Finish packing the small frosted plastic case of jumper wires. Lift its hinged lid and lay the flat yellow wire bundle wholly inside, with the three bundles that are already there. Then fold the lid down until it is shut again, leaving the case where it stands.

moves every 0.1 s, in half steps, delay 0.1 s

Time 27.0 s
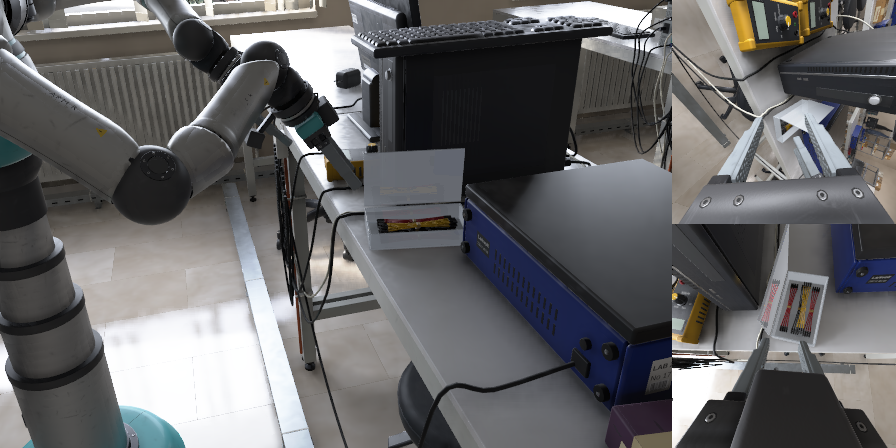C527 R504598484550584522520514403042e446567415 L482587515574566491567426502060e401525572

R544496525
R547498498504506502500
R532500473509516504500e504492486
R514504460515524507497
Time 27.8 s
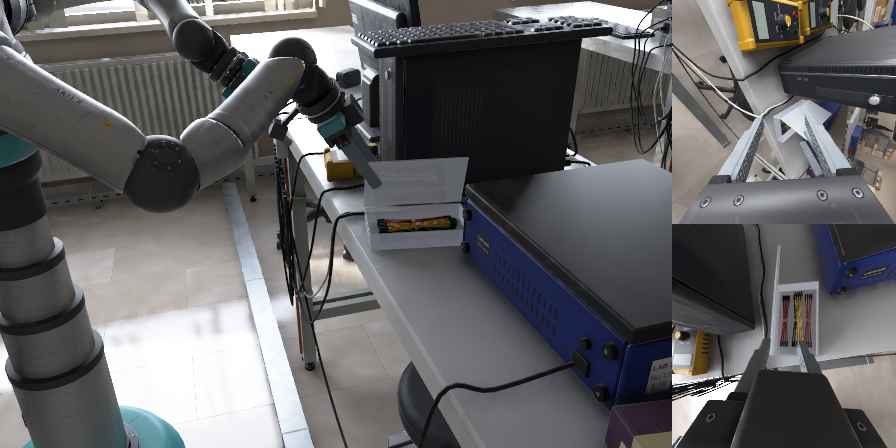C527 R512599479549584523495529404039e445568413 L482587515574567491567426502060e401525572

R496514471518532508500
R496518471518532508500
R497518472519532507500
R497522474519532507497
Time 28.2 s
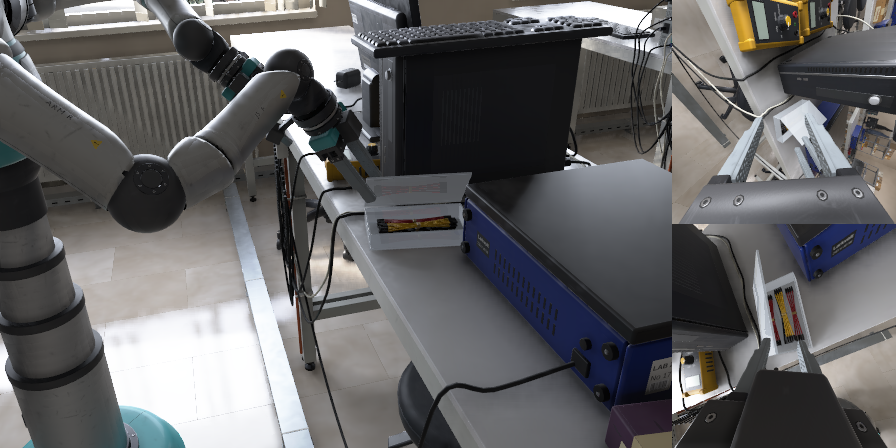C527 R512602473550584522470540413039e441572410 L482587515574566491567426502060e401525572

R496524476518532508500
R498526477518532508500
R496528480518532508500
R495532482516530508500
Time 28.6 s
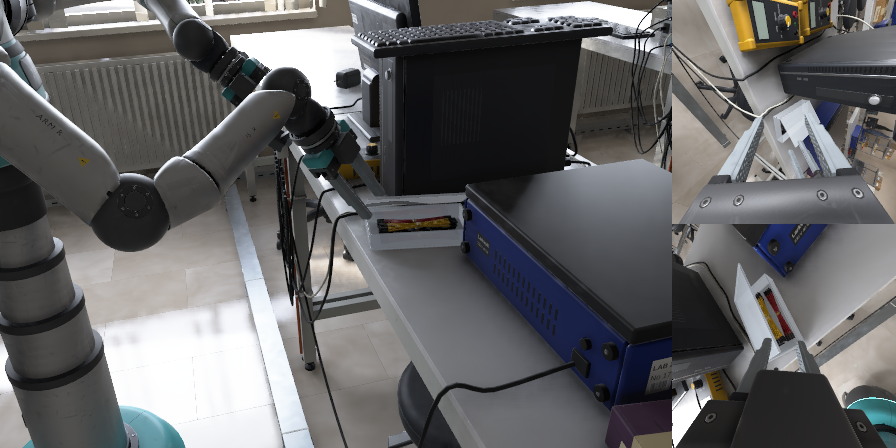C527 R511607468550584522449549430036e436577408 L482587515574566491567426502060e401525572

R496530485515528507500
R498530490511522505500
R499530493507512503500
R498530495e491506491
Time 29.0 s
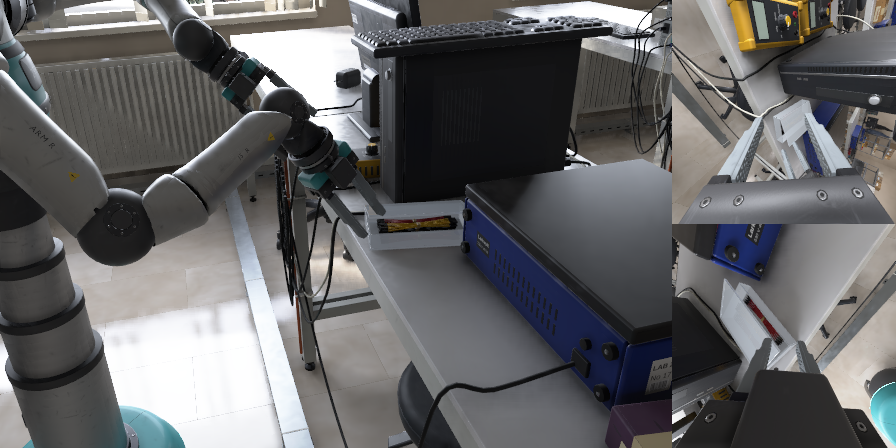C527 R510614466550584521435552445036e432581409 L482587515574566491567426502060e401525572

R500526496
R501520498
R500516500500500500500
R500518500
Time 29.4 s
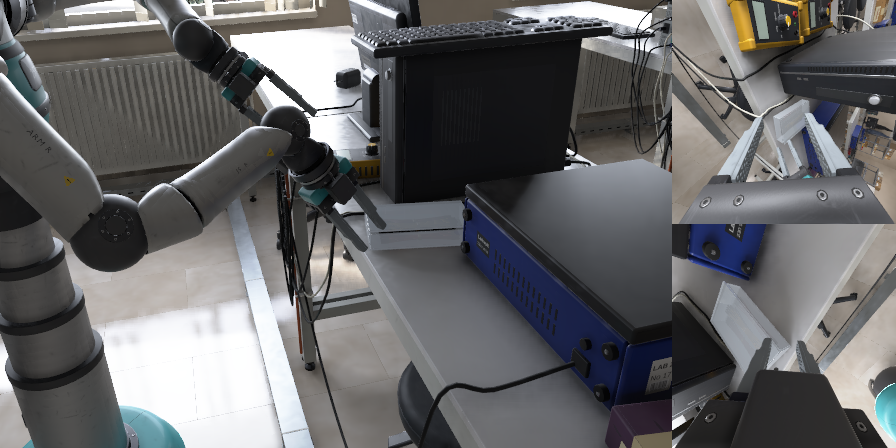C527 R510618465550584521435553446036e431581407 L482587515574566491567426502060e401525572

R500520500
R498518499
hold
R498510499
